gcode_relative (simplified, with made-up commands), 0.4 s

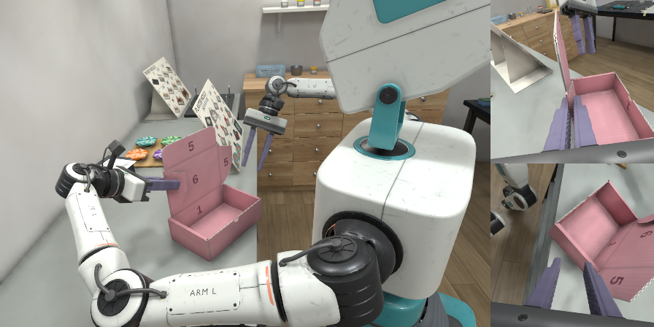R 473 -181 135, 2 56 -83, 80 49 35, 39. L 563 66 172, -9 -88 -47, -99 11 0, 6. Base. Camera -23 554 625, 51 -72 -48, -83 -56 -4

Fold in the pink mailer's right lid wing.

T1 G91 G1 X6.6 Y-20.3 Z6.5 A9.2 B7.7 C-11.0 S38.6
T2 G91 G1 X0.0 Y0.0 Z0.0 A0.0 B0.0 C0.0 S0.0
